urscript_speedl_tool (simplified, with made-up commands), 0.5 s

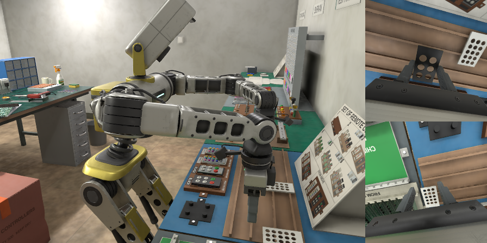R 165 415 591, 0 100 0, 23 0 97, 56. L 283 435 942, 0 100 0, -26 0 -97, 56. Base. Camera 1300, 0 30 95, 100 1 0

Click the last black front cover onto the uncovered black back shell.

right: speedl(in_tool([0.000, 0.000, 0.000, 0.00, 0.00, 0.00]), a=5)
right: rq_move(126)
left: speedl(in_tool([-0.209, 0.081, 0.010, 0.00, 0.00, 0.00]), a=5)
left: rq_move(131)
set_base([0.000, 0.000, 0.000])
